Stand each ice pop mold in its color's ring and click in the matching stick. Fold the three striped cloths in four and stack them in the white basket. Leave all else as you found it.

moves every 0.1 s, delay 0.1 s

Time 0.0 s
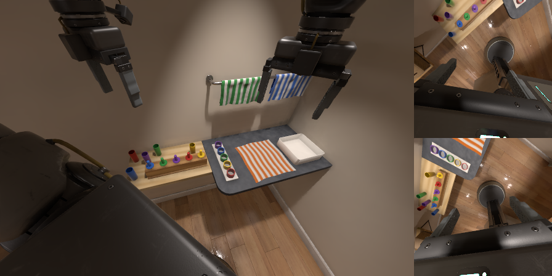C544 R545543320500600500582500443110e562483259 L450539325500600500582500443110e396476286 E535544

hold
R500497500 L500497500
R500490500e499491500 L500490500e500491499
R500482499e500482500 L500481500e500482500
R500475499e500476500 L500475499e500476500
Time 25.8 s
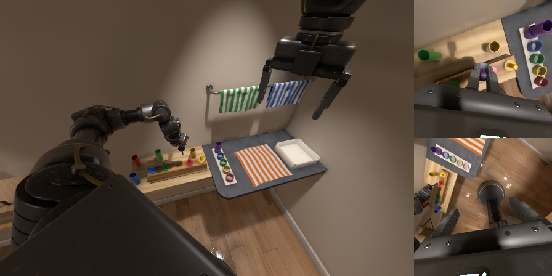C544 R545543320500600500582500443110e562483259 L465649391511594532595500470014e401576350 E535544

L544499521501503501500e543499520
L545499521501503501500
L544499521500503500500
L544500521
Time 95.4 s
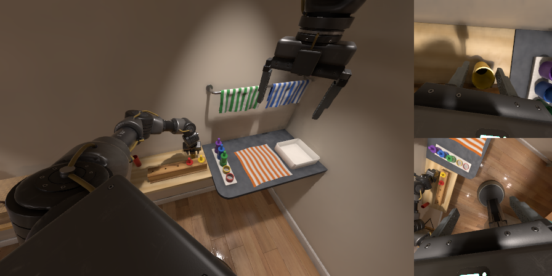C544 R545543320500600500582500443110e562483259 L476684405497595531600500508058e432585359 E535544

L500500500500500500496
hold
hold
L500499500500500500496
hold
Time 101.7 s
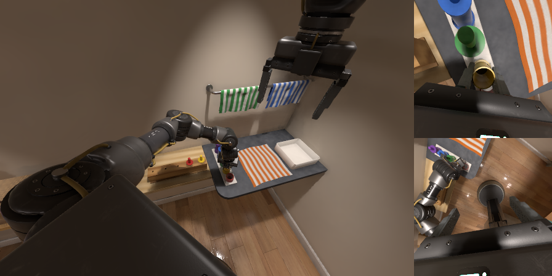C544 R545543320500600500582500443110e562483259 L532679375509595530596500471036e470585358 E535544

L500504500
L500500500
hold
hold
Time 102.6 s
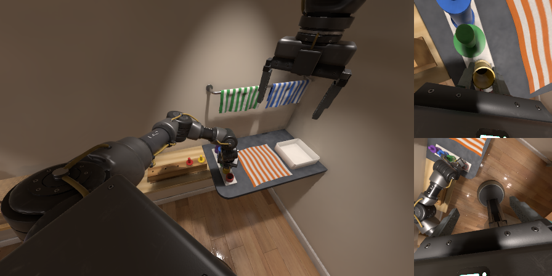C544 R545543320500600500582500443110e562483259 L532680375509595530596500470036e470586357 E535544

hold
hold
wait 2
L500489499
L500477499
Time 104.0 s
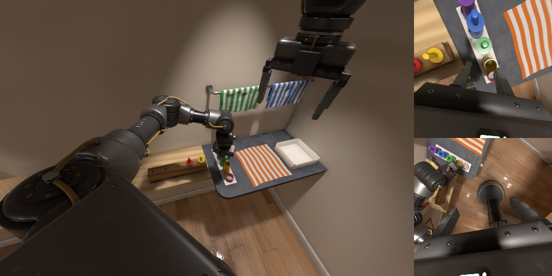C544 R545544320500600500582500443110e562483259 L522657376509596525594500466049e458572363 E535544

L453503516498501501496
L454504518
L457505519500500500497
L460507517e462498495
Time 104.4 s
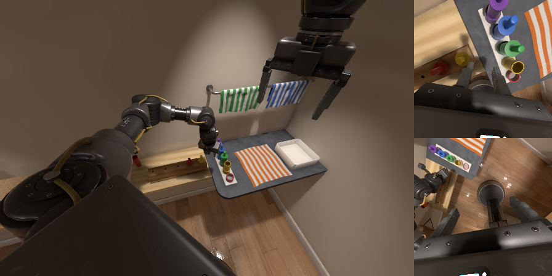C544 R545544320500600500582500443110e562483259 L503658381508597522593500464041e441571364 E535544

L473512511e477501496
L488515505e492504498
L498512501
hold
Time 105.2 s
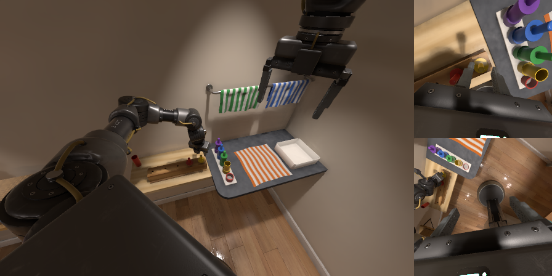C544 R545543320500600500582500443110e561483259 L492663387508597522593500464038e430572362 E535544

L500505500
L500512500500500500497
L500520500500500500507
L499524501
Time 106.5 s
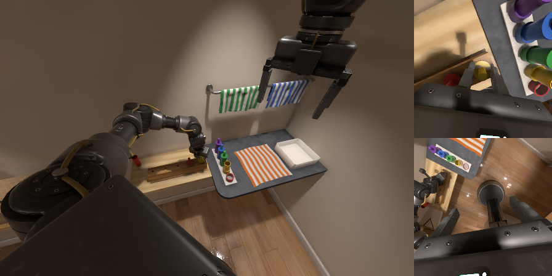C544 R545543320500600500582500443110e562483259 L492674387509597522593500464035e432578361 E535544

hold
hold
hold
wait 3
L500490500
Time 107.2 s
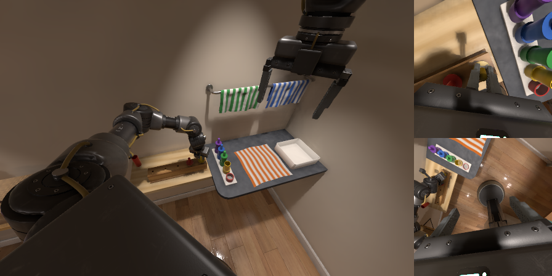C544 R545543320500600500582500443110e562483259 L492674387509597522593500464015e432578361 E535544

L500479500
L500467500
L500461499
L500457499500500500500e496474504
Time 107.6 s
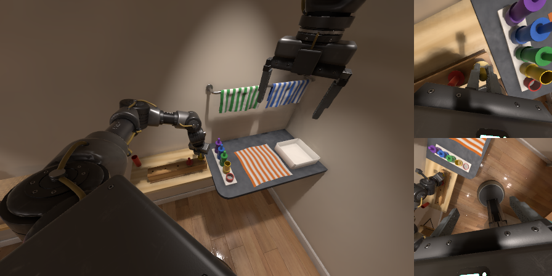C544 R545543320500600500582500443110e562483259 L492665387509597523593500464015e431575361 E535544

L501457499
L510465496
L520475492500501500500
L530487488500502500500
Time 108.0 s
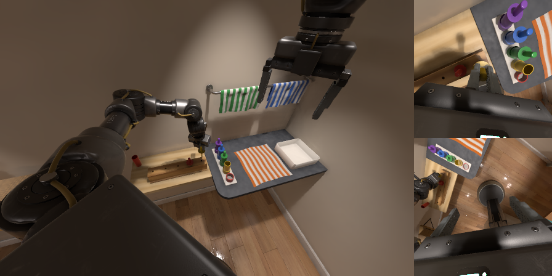C544 R545543320500600500582500443110e562483259 L494650386509597523593500464015e430566363 E535544

L538494485500503500500
L542498484e543494505
L543498484500502500500e543490504
L543498486500502500500e542492502
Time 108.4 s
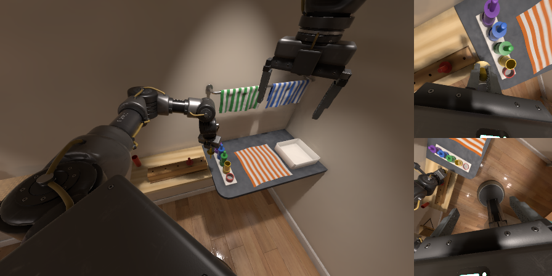C544 R545543320500600500582500443110e562483259 L508648380510597522592500461015e442564365 E535544

L542500488500502500500
L542501492
L540504495
L529514497
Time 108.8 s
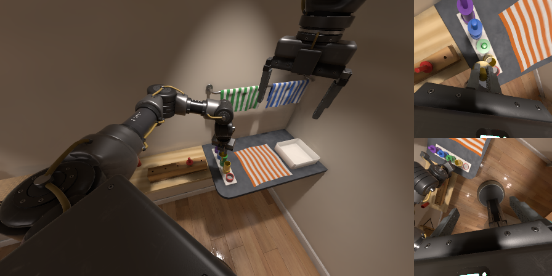C544 R545543320500600500582500443110e562483259 L525648376510597522591500459015e459563365 E535544

L516525498
L506528499
L501523500
L499513500
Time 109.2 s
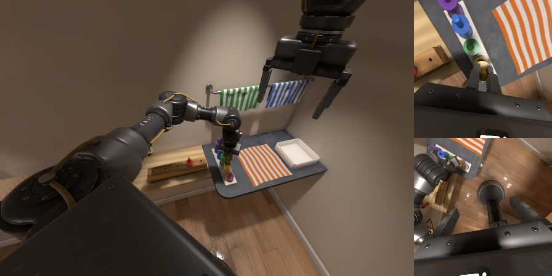C544 R545543320500600500582500443110e561483259 L531656375510597522591500459015e468568363 E535544

hold
hold
hold
hold
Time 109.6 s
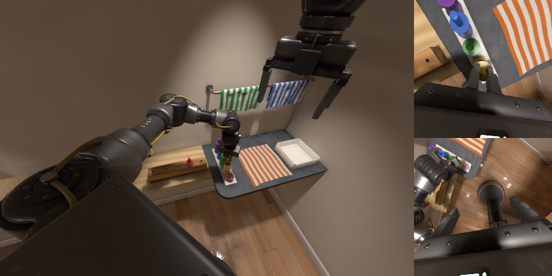C544 R545543320500600500582500443110e561483259 L531659375510597522591500459015e468570362 E535544

L500503500
L500506500
L500511500
L501512500
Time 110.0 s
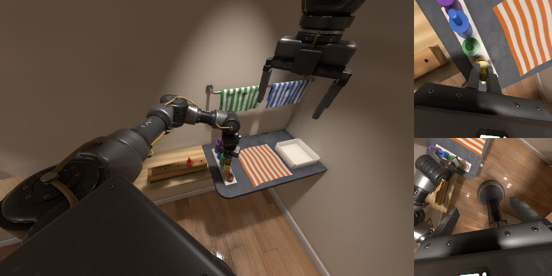C544 R545543320500600500582500443110e562483259 L532660375510597522591500459015e468571362 E535544

L501511500499500501500e505503498
L501507499
L500504500500500500500
hold
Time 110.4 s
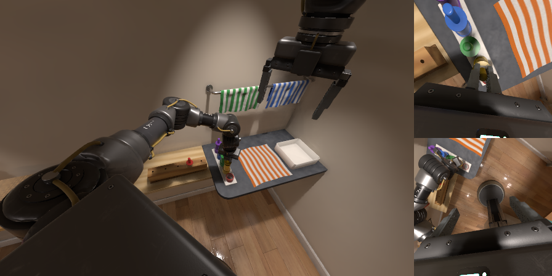C544 R545543320500600500582500443110e562483259 L532665375509597521591500459015e469573361 E535544

hold
hold
hold
L500500499
L500501499
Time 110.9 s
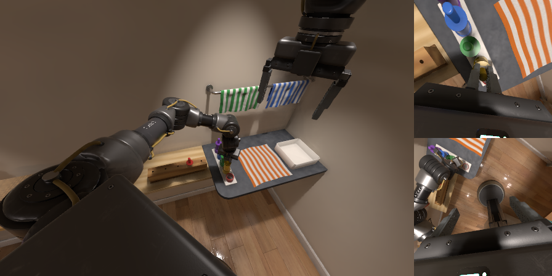C544 R545543320500600500582500443110e562483259 L532665375510597522591500459015e469574361 E535544

L500503499
L500503500
L500503500
L500503500
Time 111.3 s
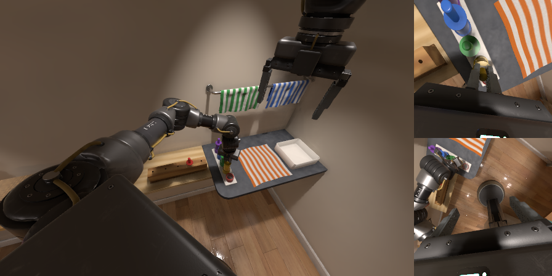C544 R545543320500600500582500443110e562483259 L532666375510597522591500459015e469574361 E535544

L500504500
L500503500
L500503500
L500503500
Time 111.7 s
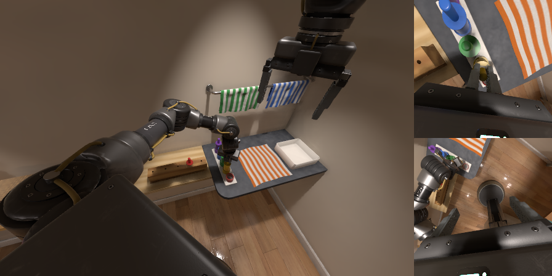C544 R545543320500600500582500443110e562483259 L532667375510597522591500459015e469575361 E535544

L500503499
L500504500
L500505500
L500506500
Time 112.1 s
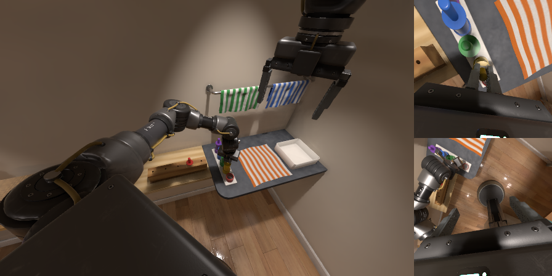C544 R545543320500600500582500443110e562483259 L532668375510597522591500459015e470576361 E535544

L500507500
hold
hold
L500504500
L500502500
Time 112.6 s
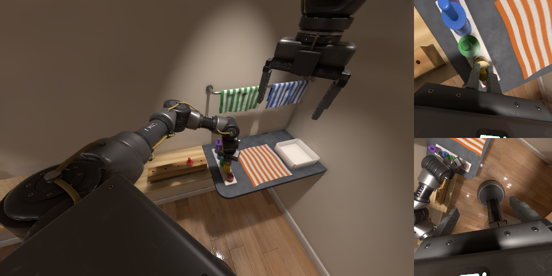C544 R545543320500600500582500443110e562483260 L532668376510597522591500459015e470576361 E535544

L500499500
L500496500
L500493500
L500492499
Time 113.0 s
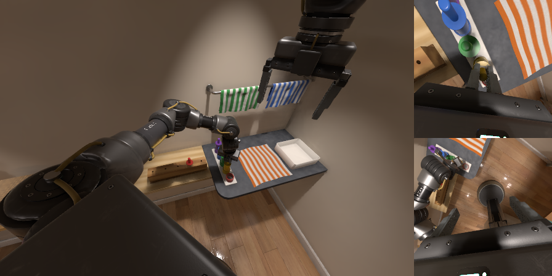C544 R545543320500600500582500443110e562483259 L532667375510597522591500459015e469575361 E535544

hold
L500498500
hold
hold
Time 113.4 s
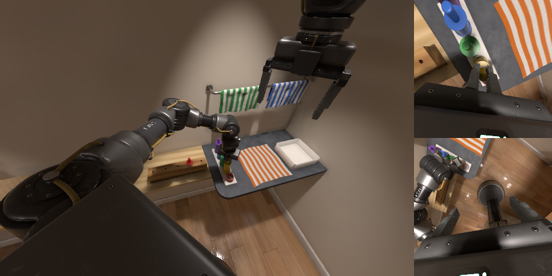C544 R545543320500600500582500443110e562483259 L532665375510597522591500459015e469574361 E535544

hold
L500501499
L500502499
L500504499
L500505500
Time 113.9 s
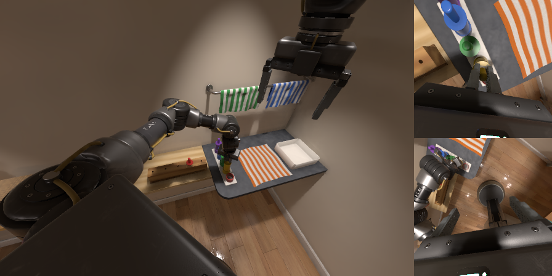C544 R545543320500600500582500443110e562483259 L532666375510597522591500459015e469574361 E535544

L500505500
L500503500
hold
hold
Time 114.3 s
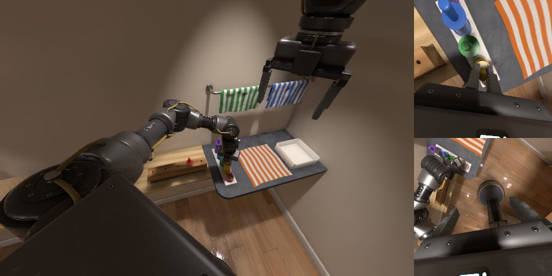C544 R545543320500600500582500443110e562483259 L532668375510597522591500459015e469576361 E535544

hold
L500500500500500500521
hold
hold
hold
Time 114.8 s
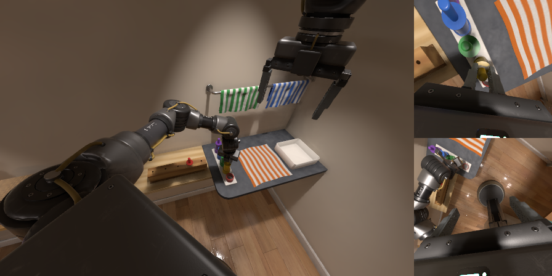C544 R545543320500600500582500443110e562483259 L532668375510597522591500459030e469576361 E535544

hold
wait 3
L500488499
L499476499500499500504
L494466500e490476507
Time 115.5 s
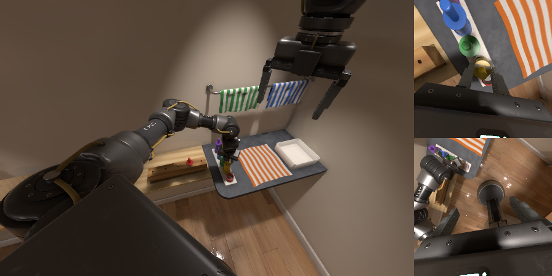C544 R545543320500600500582500443110e562483259 L532665375510597522591500459036e469575361 E535544

L485465500500498500505
L470473500501496500500
L457485500501494499500
L448495502501493499500
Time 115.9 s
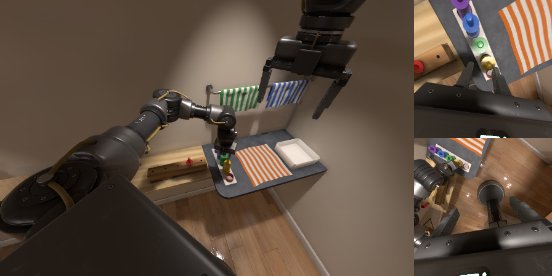C544 R545543320500600500582500443110e561483259 L523653375509597523593500462041e462566364 E535544

L446499503501493500504
L445501504501494500500
L446503504500495500500e450497496
L446503505500495500500
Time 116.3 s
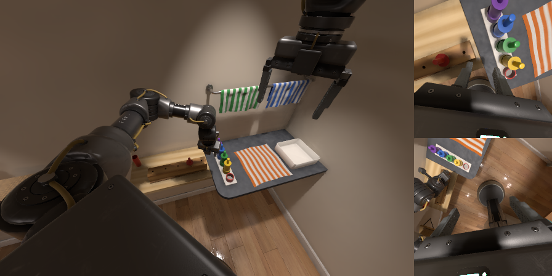C544 R545543320500600500582500443110e562483259 L502652376508596525596500471045e443566365 E535544

L445502506500495500503
L445502506501495500500
L445502506501495500500
L446503505501495500500
